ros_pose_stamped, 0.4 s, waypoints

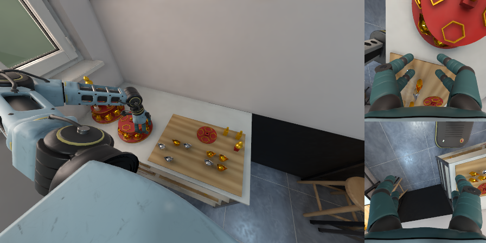R 300 -368 1121, 0 0 -100, 0 100 0, 112, tips 19 -66 131, 19 66 131, -19 66 131, -19 -66 131. L 309 445 895, 0 1 -100, 85 53 1, 44, tips 19 30 131, 19 -30 131, -19 -30 131, -19 30 131. Base. Head 36 52. Camera 112 44 1454, 50 36 -79, 59 -81 0
right_pose: {position: {x: 0.2996, y: -0.3679, z: 1.1207}, orientation: {x: 0.000, y: 1.000, z: 0.001, w: 0.002}}
right_gripper: {position: 0.1117}
right_thumb: {thumb_x: 0.0186, thumb_y: -0.0659, thumb_z: 0.1311}
right_index: {index_x: 0.0186, index_y: 0.0658, index_z: 0.1312}
right_middle: {middle_x: -0.0186, middle_y: 0.0658, middle_z: 0.1312}
right_ring: {ring_x: -0.0186, ring_y: -0.0658, ring_z: 0.1312}
left_pose: {position: {x: 0.3087, y: 0.4452, z: 0.8948}, orientation: {x: 0.487, y: 0.873, z: 0.003, w: 0.000}}
left_gripper: {position: 0.0437}
left_thumb: {thumb_x: 0.0189, thumb_y: 0.0298, thumb_z: 0.1307}
left_index: {index_x: 0.0186, index_y: -0.0301, index_z: 0.1312}
left_middle: {middle_x: -0.0186, middle_y: -0.0300, middle_z: 0.1312}
left_ring: {ring_x: -0.0186, ring_y: 0.0298, ring_z: 0.1311}
base: {forward: 0.0000, left: 0.0000, turn_left: 0.000}
head: {pan: 0.627, tilt: 0.907}

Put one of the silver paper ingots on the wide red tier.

right_pose: {position: {x: 0.2998, y: -0.3682, z: 1.1205}, orientation: {x: 0.000, y: 1.000, z: 0.002, w: 0.002}}
right_thumb: {thumb_x: 0.0186, thumb_y: -0.0658, thumb_z: 0.1312}
right_index: {index_x: 0.0186, index_y: 0.0657, index_z: 0.1312}
right_middle: {middle_x: -0.0186, middle_y: 0.0657, middle_z: 0.1312}
right_ring: {ring_x: -0.0186, ring_y: -0.0657, ring_z: 0.1312}
left_pose: {position: {x: 0.3051, y: 0.3367, z: 0.8496}, orientation: {x: 0.654, y: 0.756, z: 0.001, w: 0.002}}
left_gripper: {position: 0.0441}
left_thumb: {thumb_x: 0.0190, thumb_y: 0.0300, thumb_z: 0.1307}
left_index: {index_x: 0.0186, index_y: -0.0303, index_z: 0.1313}
left_middle: {middle_x: -0.0186, middle_y: -0.0295, middle_z: 0.1312}
left_ring: {ring_x: -0.0186, ring_y: 0.0299, ring_z: 0.1311}
base: {forward: 0.0000, left: -0.0001, turn_left: 0.000}
head: {pan: 0.626, tilt: 0.908}
